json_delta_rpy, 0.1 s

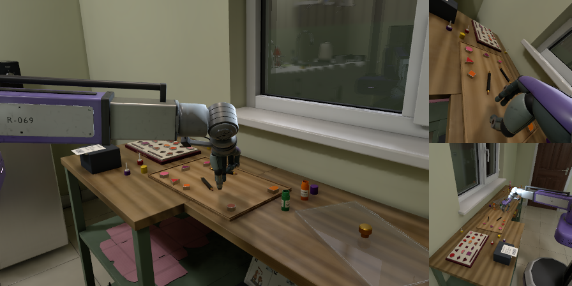R 665 -34 65, 2 4 -100, 49 87 5, 28, tips 15 26 122, 24 68 123, 6 69 123, -9 31 78, -19 32 70. Base. Camera 307 -787 429, 40 87 -29, 90 -43 -3

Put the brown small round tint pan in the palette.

{"arm": {"position": {"x": -0.3, "y": -14.8, "z": -3.4}, "grip": 0.29}}
